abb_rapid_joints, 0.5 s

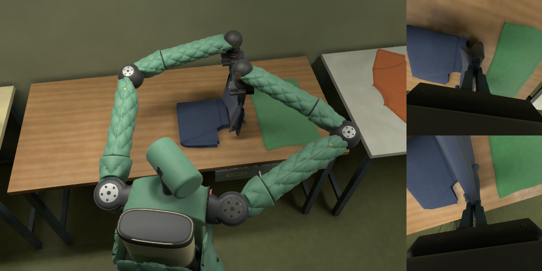R joints 117 55 -92 120 -68 101 -123, 616 -245 376, 1 -4 -100, 15 -99 4, 7. L joints 109 7 -90 73 -72 95 -97, 812 -191 376, 1 -4 -100, 26 -96 4, 8. Torso joints 458. Base. Camera -560 -235 1656, 60 9 -80, 13 -99 -2
T_ROB_R: MoveAbsJ [117.5,55.3,-92.3,119.6,-68.5,101.3,-123.3], vmax, fine, tool0;
T_ROB_R: g_MoveTo 7.3;
T_ROB_L: MoveAbsJ [109.3,6.5,-89.9,73.5,-72.4,94.7,-96.7], vmax, fine, tool0;
T_ROB_L: g_MoveTo 7.9;
Set_torso [457.7];
Set_base [0.0,0.0,0.0];

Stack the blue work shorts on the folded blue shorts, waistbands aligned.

T_ROB_R: MoveAbsJ [116.5,50.7,-93.8,122.9,-72.2,101.7,-117.1], vmax, fine, tool0;
T_ROB_R: g_MoveTo 7.0;
T_ROB_L: MoveAbsJ [106.6,13.5,-88.9,82.9,-74.5,88.4,-94.8], vmax, fine, tool0;
T_ROB_L: g_MoveTo 5.5;
Set_base [0.0,-0.1,0.0];
